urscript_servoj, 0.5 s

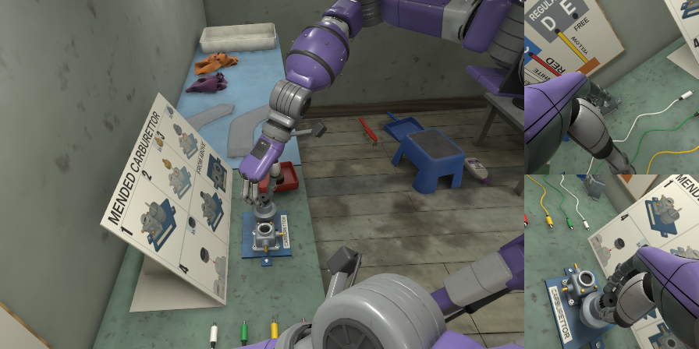R joints 125 55 -127 106 75 -25 18, 514 -184 99, -1 0 -100, 76 65 0, 20, tips 14 29 125, 24 64 125, 6 65 125, -10 43 56. L joints 108 63 -86 114 55 -67 58, 538 237 200, 0 0 -100, -100 0 0, 96, tips 15 12 123, 21 -106 124, 4 -106 125, -13 -107 122. Torso joints 438. Camera 500 348 623, 2 -76 -65, -100 2 -6
servoj([2.1773, 0.9600, -2.2141, 1.8446, 1.3125, -0.4298, 0.3183]) # right
rq_move(201) # right
set_thumb([0.014, 0.029, 0.125]) # right
set_index([0.024, 0.064, 0.125]) # right
set_middle([0.006, 0.065, 0.125]) # right
set_ring([-0.010, 0.043, 0.056]) # right
servoj([1.8793, 1.1003, -1.4971, 1.9912, 0.9657, -1.1683, 1.0053]) # left
rq_move(0) # left
set_thumb([0.015, 0.012, 0.123]) # left
set_index([0.021, -0.106, 0.124]) # left
set_middle([0.004, -0.106, 0.125]) # left
set_ring([-0.013, -0.107, 0.122]) # left
set_torso([0.438])

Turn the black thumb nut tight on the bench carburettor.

servoj([1.9708, 0.9383, -1.9473, 2.0194, 0.6716, -1.0142, 1.4267]) # right
rq_move(241) # right
set_thumb([0.016, 0.044, 0.120]) # right
set_index([0.023, 0.058, 0.123]) # right
set_middle([0.006, 0.057, 0.123]) # right
servoj([1.8814, 1.1011, -1.4960, 1.9923, 0.9672, -1.1699, 1.0045]) # left
set_torso([0.437])
